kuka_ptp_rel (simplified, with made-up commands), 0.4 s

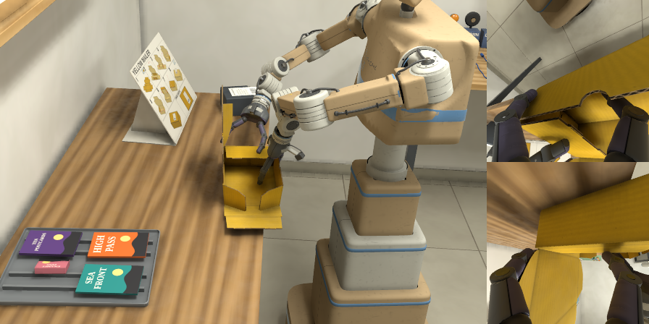R joints 39 44 -62 98 -30 -9 -40, 450 -117 89, 42 70 -58, -86 51 -2, 111, tips 0 -64 146, 0 64 147. L joints 72 -4 -103 77 -53 -21 42, 361 -59 29, 16 -32 -93, 55 81 -18, 103, tips 0 62 145, 0 -58 147. Torso joints 557. Base. Camera 597 1700 1048, -7 -87 -49, -100 7 3

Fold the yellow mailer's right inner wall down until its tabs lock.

R: PTP_REL {A1 -0.19, A2 -0.93, A3 0.49, A4 5.89, A5 -4.70, A6 -14.47, A7 13.76}
R: GRIP(107.5)
R: SET_thumb({thumb_x 0.0, thumb_y -2.8, thumb_z -1.2})
R: SET_index({index_x 0.0, index_y 3.8, index_z -1.7})
L: PTP_REL {A1 0.00, A2 -0.11, A3 0.00, A4 -0.11, A5 -0.03, A6 0.01, A7 0.02}
L: GRIP(88.4)
L: SET_thumb({thumb_x 0.0, thumb_y 1.1, thumb_z -0.3})
